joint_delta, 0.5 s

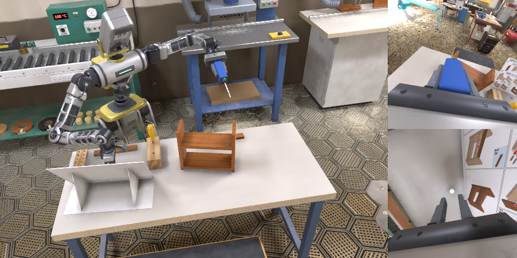R joints 11 47 -18 116 50 -105 156, 354 -296 66, 0 0 -100, 84 -55 0, 28. L joints 87 90 -72 114 -83 38 -1, 501 338 406, 82 -39 -41, -43 -90 0, 42. Torso joints 460. Base. Camera 1549 -689 1194, -62 49 -62, 65 75 -7

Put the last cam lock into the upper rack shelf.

R471481476451454564479496 L500501501501500499500490 B500500500
